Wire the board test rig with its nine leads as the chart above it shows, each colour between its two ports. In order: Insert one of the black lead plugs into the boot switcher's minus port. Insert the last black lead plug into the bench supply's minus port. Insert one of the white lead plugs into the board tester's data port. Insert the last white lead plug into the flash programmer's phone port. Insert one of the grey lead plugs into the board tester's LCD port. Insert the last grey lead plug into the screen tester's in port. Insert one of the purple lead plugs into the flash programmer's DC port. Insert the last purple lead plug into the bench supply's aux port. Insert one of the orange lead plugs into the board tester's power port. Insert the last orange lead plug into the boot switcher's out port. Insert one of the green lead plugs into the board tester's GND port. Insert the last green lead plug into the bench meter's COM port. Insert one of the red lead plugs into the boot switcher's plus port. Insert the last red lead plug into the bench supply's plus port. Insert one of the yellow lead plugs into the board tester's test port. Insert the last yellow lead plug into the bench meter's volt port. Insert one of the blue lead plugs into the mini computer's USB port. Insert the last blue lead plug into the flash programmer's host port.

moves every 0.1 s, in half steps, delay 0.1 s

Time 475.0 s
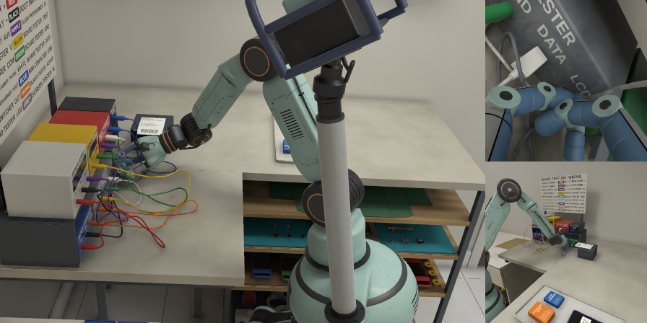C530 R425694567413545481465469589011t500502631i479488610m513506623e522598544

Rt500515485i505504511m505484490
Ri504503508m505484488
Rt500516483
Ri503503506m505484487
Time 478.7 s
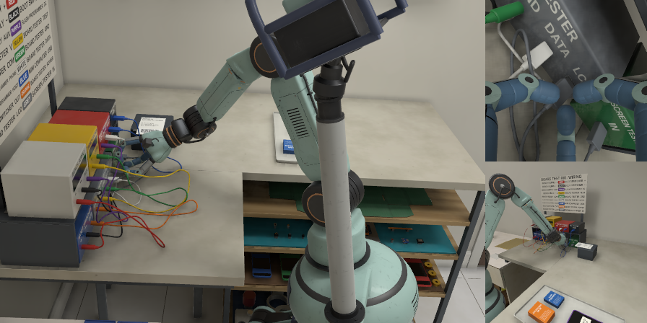C530 R430692567419557487464470588012t500486632i512507632m488507632e528593538

R513504498512508470500t500505497i493496495m507496495
R509502500510508475500t500498501i501501501m498501501
R505500502506506486500t500502499i496498498m503498498
Rt500498502i504502503m497502503
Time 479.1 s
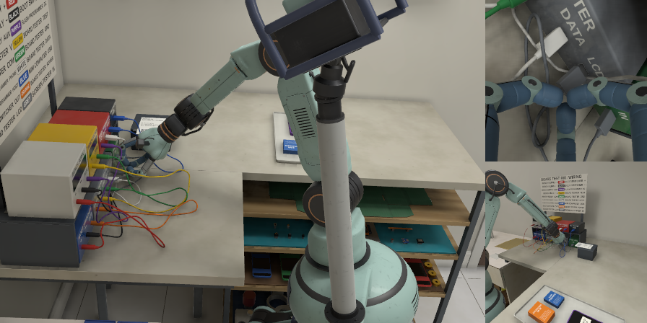C530 R433693567430571496464470588007t500487631i509505630m490506630e532591534

hold
hold
R497506499500500496500
R494512501501500493500
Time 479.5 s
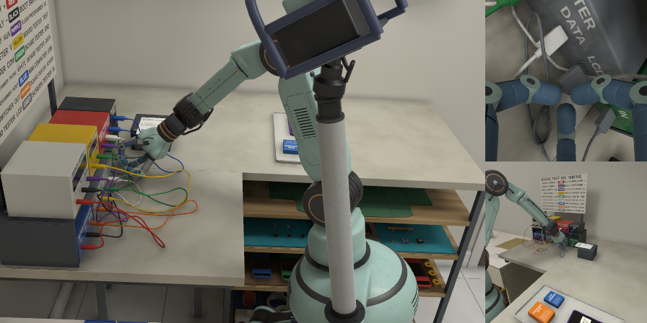C530 R433693567431572496464470588011t500486632i512507632m488507632e531591534

R492514502501500493500
R492514502499498494500
R496514500
R496512500
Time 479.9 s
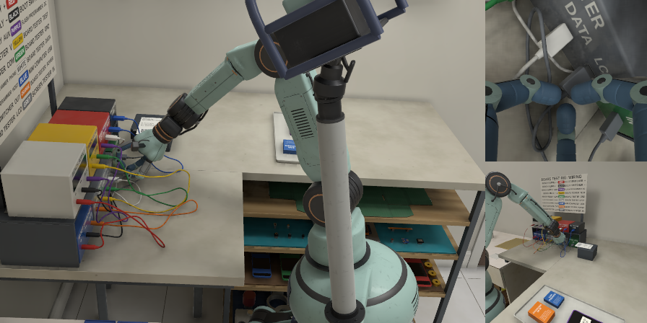C530 R431697567434575495462472588011t500486632i512507632m488507632e528592536

R496508500
R496508500
hold
hold
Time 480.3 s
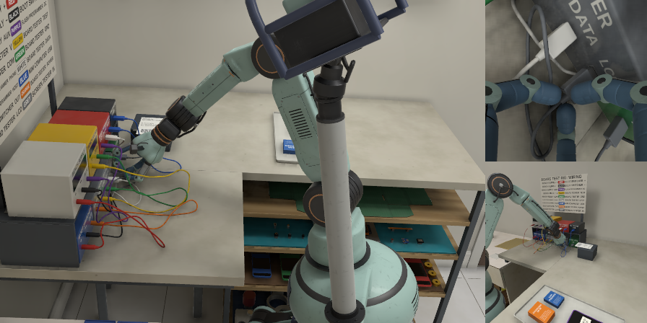C530 R430698567434575495462472588011t500486632i512507632m488507632e527593536

hold
Rt500505500i496498500m504498500
hold
Rt500505500i496498500m504498500
Rt500505500i495498500m500500499
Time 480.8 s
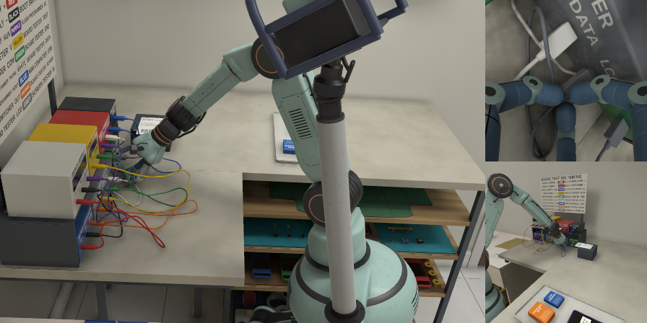C530 R431698567434575495461472588006t500489633i510505633m490506633e527593536

Rt500505500i495498500
Rt500501499i495497500
Ri495497499
Rt500500498i495497499
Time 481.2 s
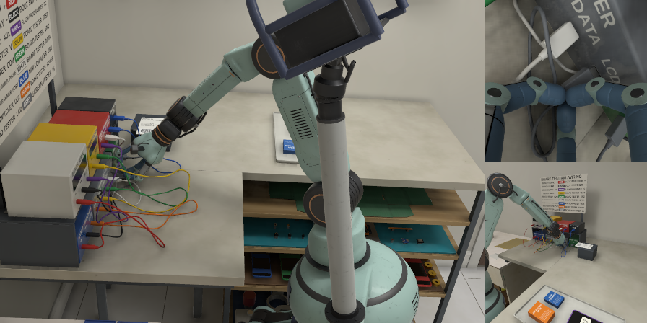C530 R431698567434575495461472588003t500490634i506504633m490506632e527593536

Ri495497500m499500501
Rt500502498i499500499m500499500
Rt500505497i496498497m504498498
Rt500508495i493496494m508496495
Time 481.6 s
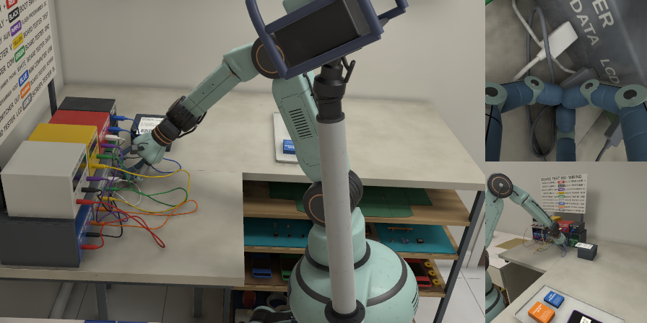C530 R431698567434575495461472588002t500489633i504502633m489506633e527593536

Rt500509495i491495493m509495494
Rt500508495
hold
hold
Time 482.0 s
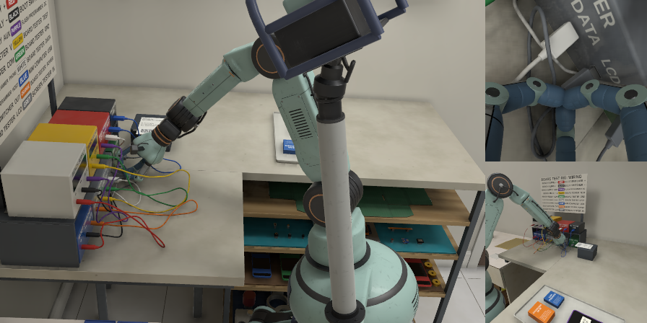C530 R431698567434575495461472588000t500491633i503502632m492504631e527593536

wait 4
R498500501
R500500500
R503498501
R505498502
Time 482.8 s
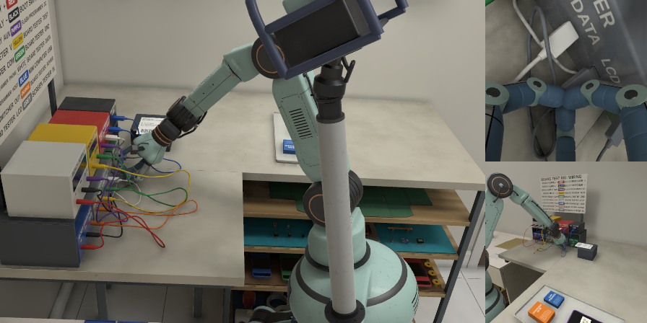C530 R431698567434575495462472588000t500492633i503502632m492504631e528593536

R509500500i492495494m506497496
R509500500t500506496i493496494
Rt500504498i496497497m503499498
hold
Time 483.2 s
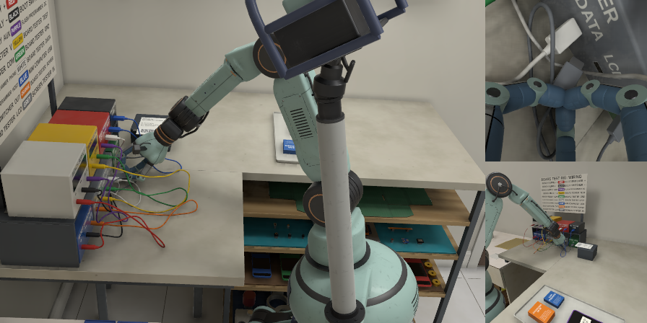C530 R432698567434575495461472588000t500492633i503502632m492504631e528592536

Ri495497496
Rt500505496i494496495m505498497
R502498499
R504496498t500502498i497498497m503499498
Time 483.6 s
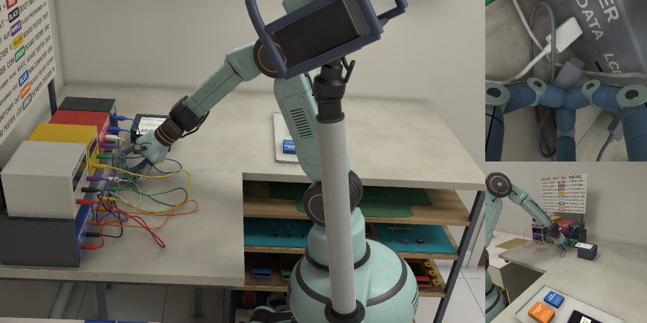C530 R433698567434575495462472588000t500492633i503503632m492505631e529592536

R504492500502498499500t500497499i504502499m498501500
R503494501503488496500t500493500i509505500m495503501
R501498502504478494500i509505500
R499502503506468490500
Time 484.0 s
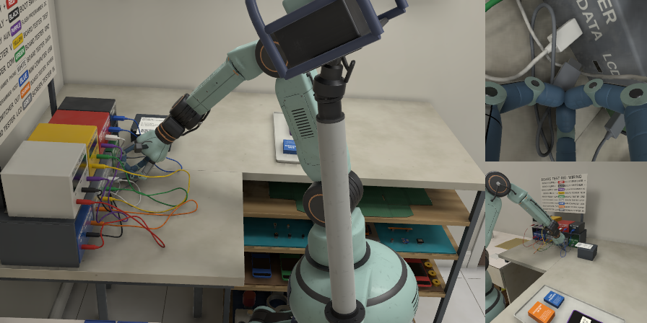C530 R433697567436577492456471585008t500487632i509505632m489506632e529592536

R498500501508462489500i503501501
R500500500507468492500
R501502502504476494500
R501500502503486496500
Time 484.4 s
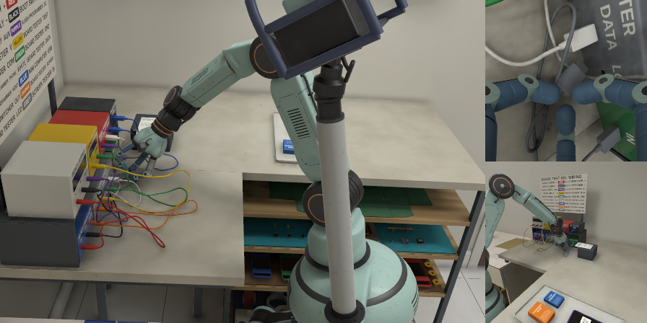C530 R434697567444581482435471570014t500485633i513508633m487507632e526594539

R498500501
R499500498
hold
hold
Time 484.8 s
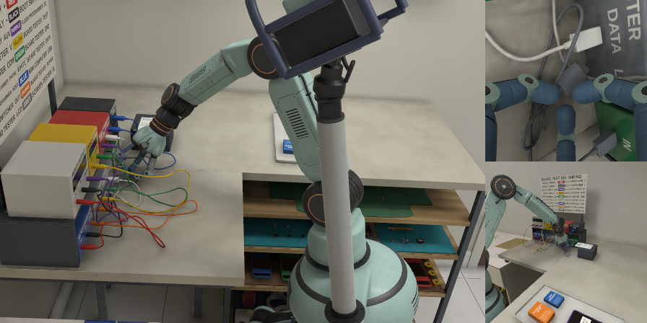C530 R433697567446582480432471567014t500485633i513508633m487507632e525595539

R500494500
R499490498
R494490496497502504500
R488494495497506508500
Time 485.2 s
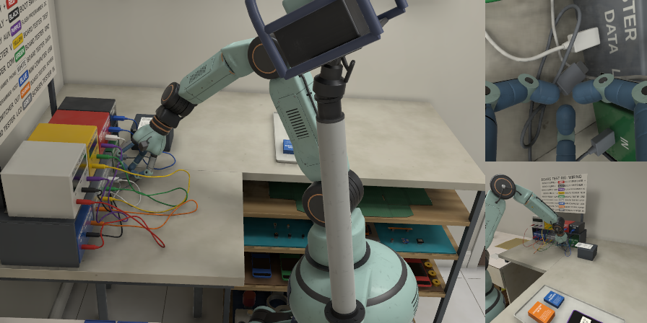C530 R433696567446582480432471567014t500485633i513508633m487507632e526594539

R486498494498506510500
R485500492496506511500
R487504496497506508500
R492508497498506505500
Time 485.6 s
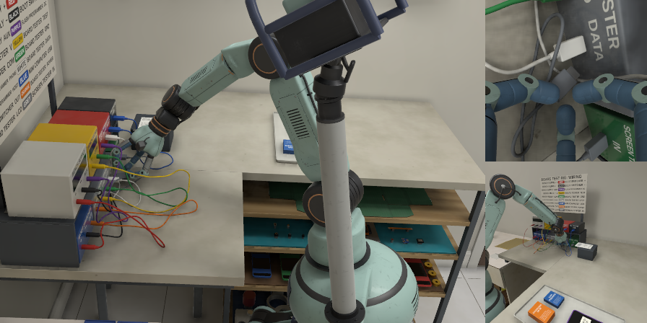C530 R430695565439577481438468571014t500485633i513507633m487507632e526594539

R495510498
R496512497499500503500
R497514499
R500514500
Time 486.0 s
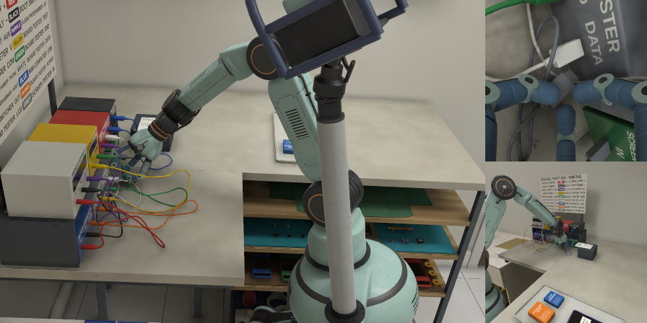C530 R429698565437575481439467572014t500485633i513507633m487507632e524595539

R503510501
R506508499
R511506499i500501500
R513504500
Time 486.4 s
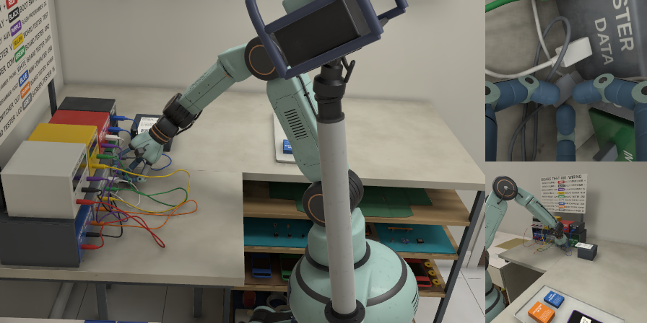C530 R430700565437575481439467572014t500485632i513507633m487508633e524595539

R516502501t500499501
R516500501
R515500499
R513500500i500499500
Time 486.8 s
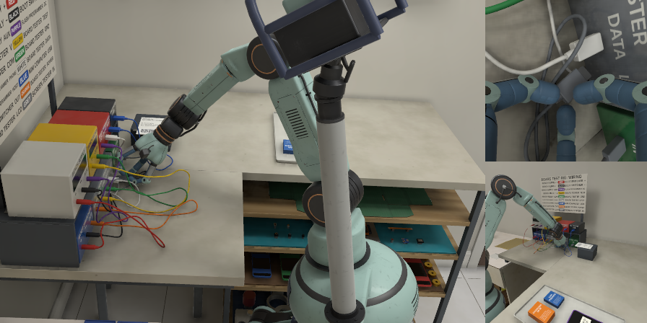C530 R433700565437575481439467572015t500485633i513508633m487508633e526594539

R509500500
hold
hold
hold
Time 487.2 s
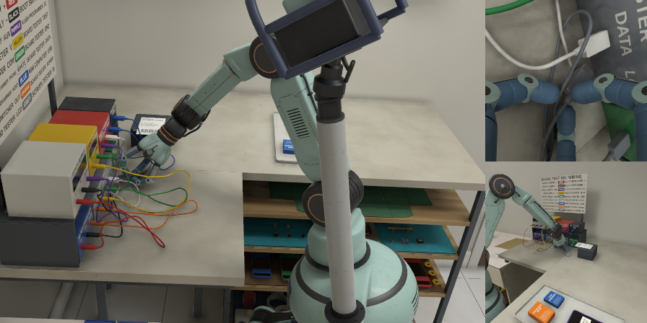C530 R435700565437575481439467572015t500485633i513507633m487508633e526594539

R498500501
R499498503
R499500503
R499500503
hold
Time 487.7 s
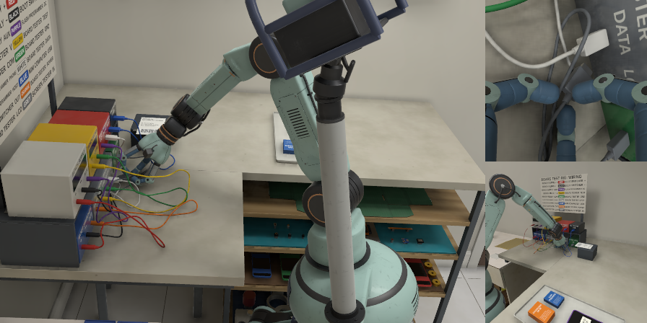C530 R435700566437575481439467572015t500485633i513507633m487508633e526594539

hold
hold
Rt500505500i495498500m504498500
hold
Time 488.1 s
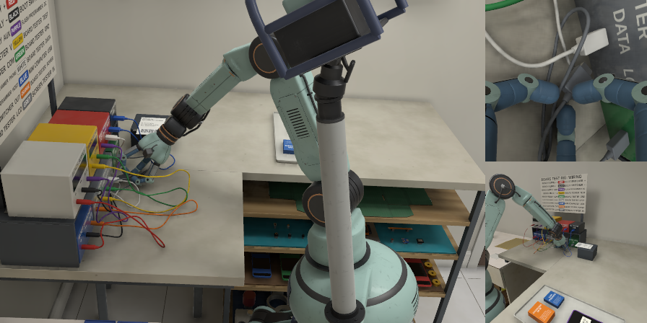C530 R435700566437575481439467572013t500485633i512507633m487507633e526594539

Rt500505500i495497500m504498500
Rt500505500i500500499m505497500
Rt500506499
Rt500506499i502501500m505497499
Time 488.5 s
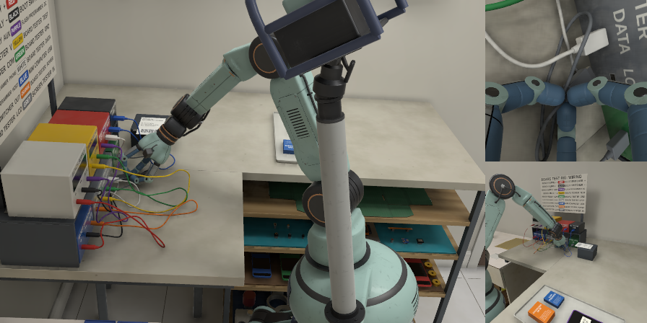C530 R435700566437575481439467572004t500491634i509506632m491506634e526594539

Rt500507499m500499499
Rt500503497i498498499m503497497
Rt500505496i494496497m506494495
hold
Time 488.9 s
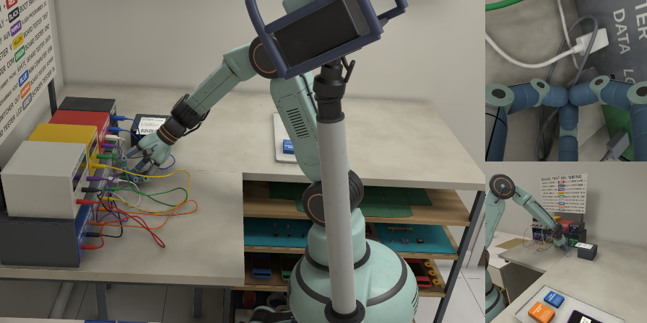C530 R435700566437575481439467572002t500493634i509505632m492507634e526594539

hold
hold
hold
hold
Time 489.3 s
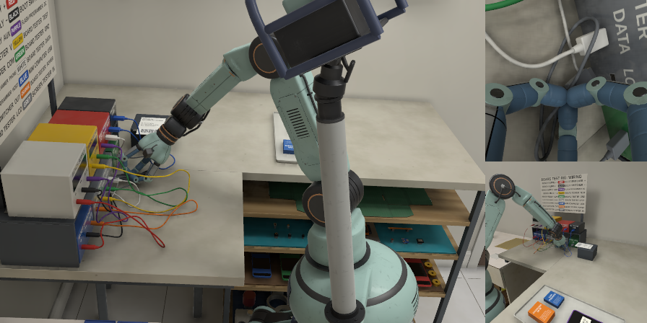C530 R435700566437575481439467572001t500493634i508504631m493506634e526594539

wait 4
Rt500504496i497499498m505495495
R500496500t500498498i502501500m500498498
R498494501502504495500t500491499i506504501m494502499
R496494502502506490500t500490500i508505502m492503499
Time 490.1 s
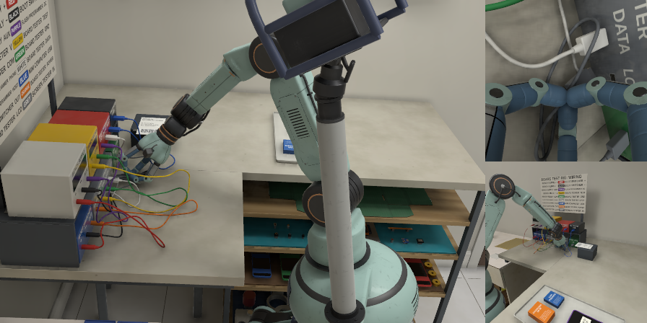C530 R435699566437576482440467573003t500491633i508504631m492506633e527594538

R496494500503506487500t500491499m492504499
R496496500504506489500t500496499m496502500
R497498499502504495500i501501500
R498500501
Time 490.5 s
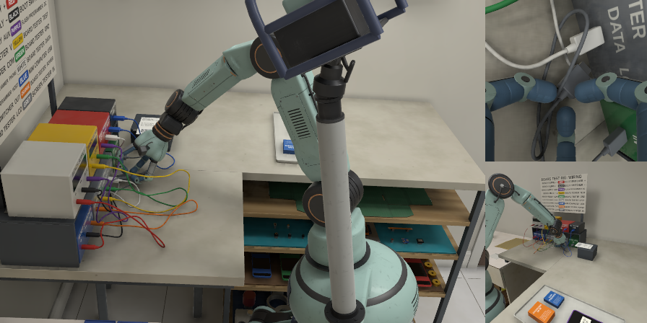C530 R434698566443581486440470575020t500482632i516509633m485509632e527593537

hold
hold
R502506499501498497500
R502512499502496495500
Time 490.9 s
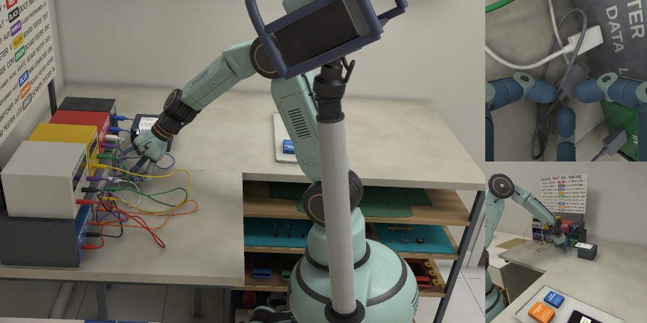C530 R434699566443581486440471575020t500481632i515509633m484509632e526594537

R500516500502496495500
R499516498
R499514498
R500512500
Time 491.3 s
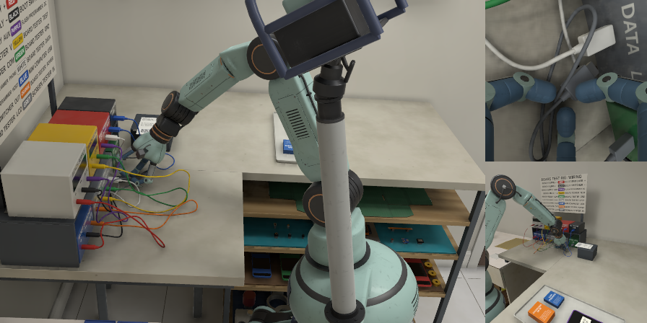C530 R434702566446583486438472573020t500482632i515509633m484509632e525595538

R498510501t500500501
R498510501
hold
Rt500499502
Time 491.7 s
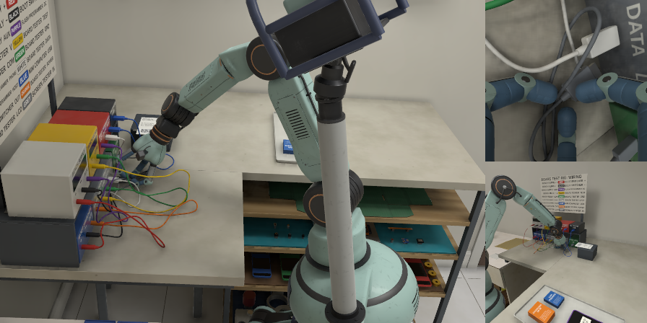C530 R434702566446583486438472573019t500483631i515509633m485510632e524595538

Rt500504502m503497501
R497510499t500504501m503497500
R497512499t500504501m504497500
R496512500t500504501m504496500
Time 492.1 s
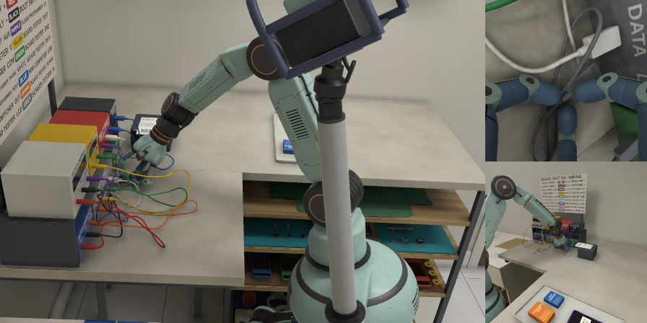C530 R434702565446583486438472573014t500487632i515509633m488508632e524595538

hold
R496510500t500504501m503496500
Rt500504501m504496500
Rm499499500
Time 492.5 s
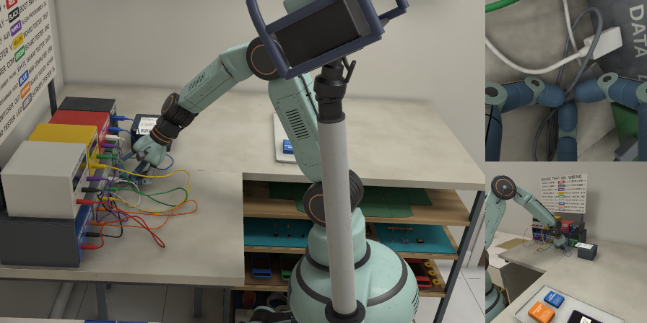C530 R434702565446583486438472573009t500491633i516509633m492507633e524595538

R496510500500500500500t500501499i497498499m502497498
Rt500503497i494496497m505495495
hold
hold
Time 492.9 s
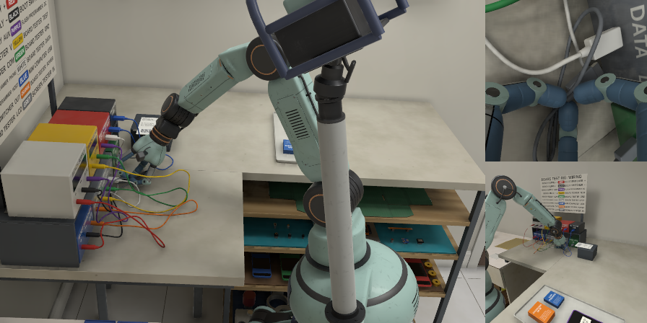C530 R434703565446583486438472573007t500491632i513508631m492507632e524595538

hold
R500504500
R503500501
R509496500
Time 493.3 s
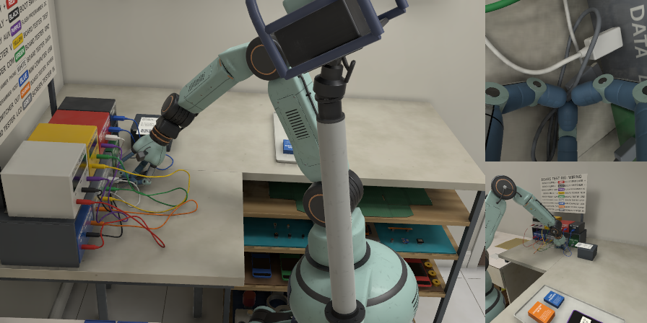C530 R434702565446583486438472573005t500491632i512507630m493506632e525595538

R516494501
R521494501
R521498501t500504498i499499500m505495497
R522500500
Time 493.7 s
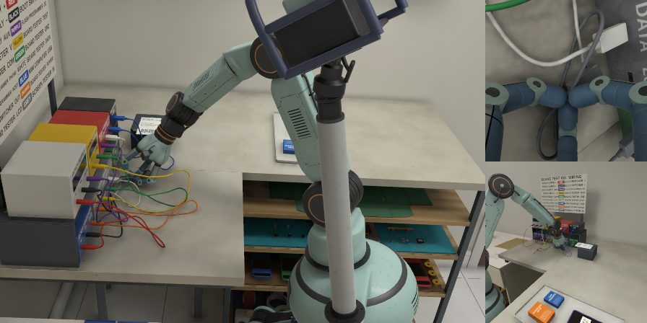C530 R438701565446583486438472573003t500491632i510505630m494506632e527593537

R520500499i498499499
R511500499t500505497m505495496
hold
R501500502
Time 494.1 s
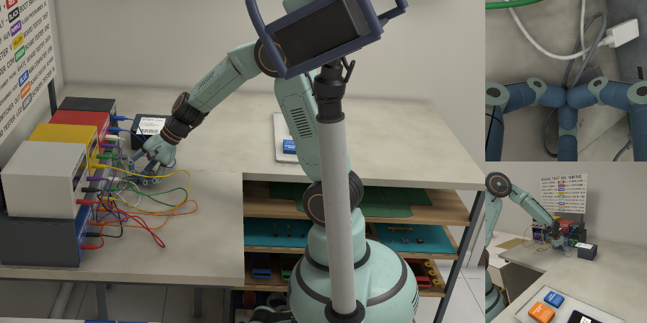C530 R441701565446583486438472573002t500492633i509505629m494506632e529592537

hold
hold
hold
R497492499500504500500
R496486500500508500500
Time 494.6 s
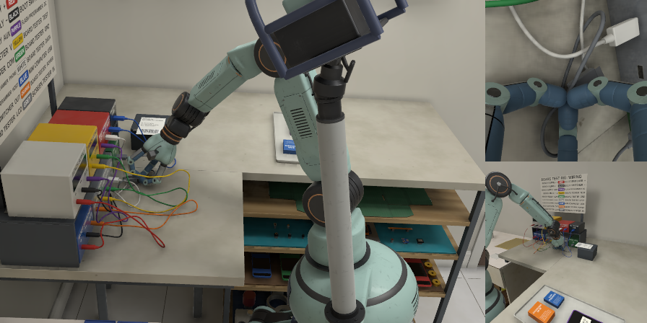C530 R441701565446583486438472573002t500492633i509505629m494506632e529592536

R495484498500508500500
R494484496500510500500t500505497
R491486496500512500500
R491488496500512500500m506495496
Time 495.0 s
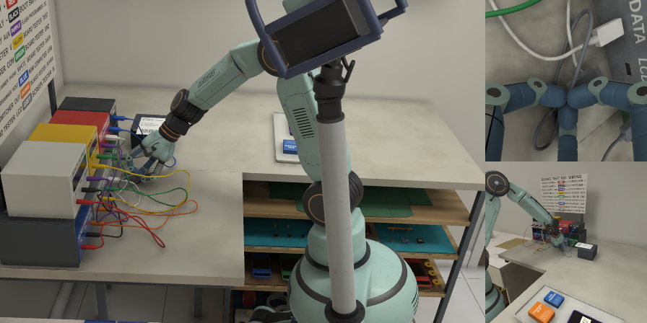C530 R440698565445583490444472578002t500492633i509505629m494506632e531591534

R495492498
hold
Ri498499500
Rm506494495
hold
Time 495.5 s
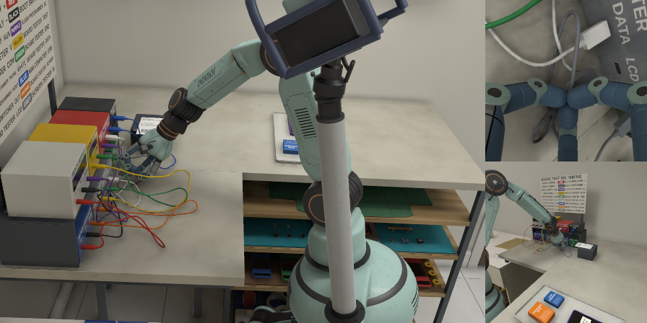C530 R439696565445583492447472580002t500492633i509505630m494506633e532590534

Rt500506496
R504500500
R515500499
R524500499
R527500500
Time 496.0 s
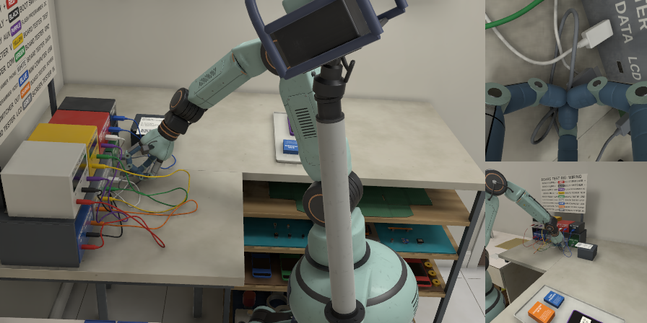C530 R441696565445583492447472580001t500492633i509505630m494506633e534590533

R526500503
R525502501
R520500499
hold
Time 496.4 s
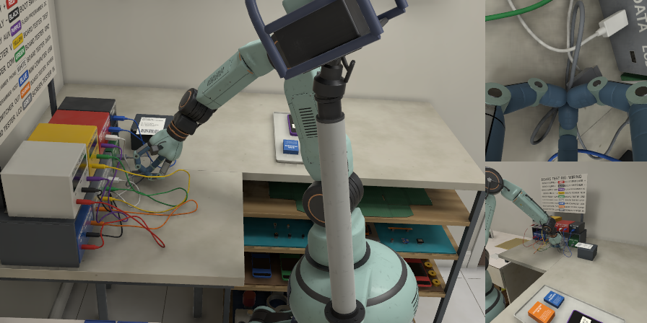C530 R446696565445583492447472580001t500492633i509505630m494506633e536588532

hold
hold
R508500503
R516500505498500501500
